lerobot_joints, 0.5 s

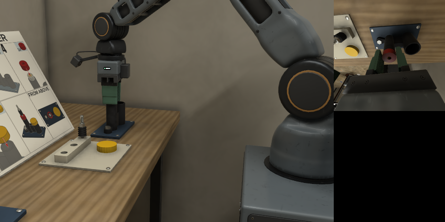R joints 20 34 88 0 58 151, 540 -170 97, 0 0 -100, 16 -99 0, 32. Torso joints 487. Camera 186 741 318, 21 -94 -25, -97 -22 3
{"j1.pos": 19.6, "j2.pos": 33.9, "j3.pos": 87.8, "j4.pos": 0.2, "j5.pos": 58.4, "j6.pos": 151.1, "grip.pos": 34, "t1.pos": 487.0}

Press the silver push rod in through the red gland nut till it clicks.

{"j1.pos": 19.1, "j2.pos": 32.4, "j3.pos": 88.4, "j4.pos": 0.8, "j5.pos": 58.4, "j6.pos": 151.0, "grip.pos": 44, "t1.pos": 487.0}
